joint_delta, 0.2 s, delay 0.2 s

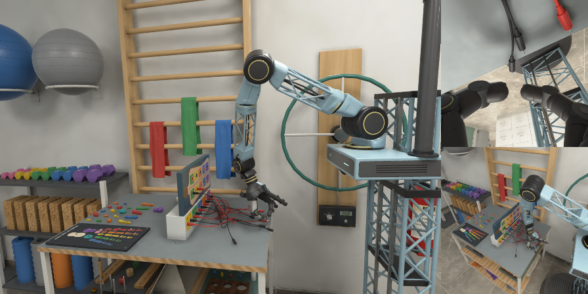R joints -12 57 -26 121 -134 -41 -103, 459 -47 866, -39 17 -91, -61 -78 11, 15, tips 0 -20 158, 30 124 157, 0 18 160, -30 125 157. Torso joints 664. Camera 542 1211 1394, 10 -98 -15, -99 -10 -4

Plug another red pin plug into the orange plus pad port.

R496503508506493520475500t500500501i500500501m500500500r500501500
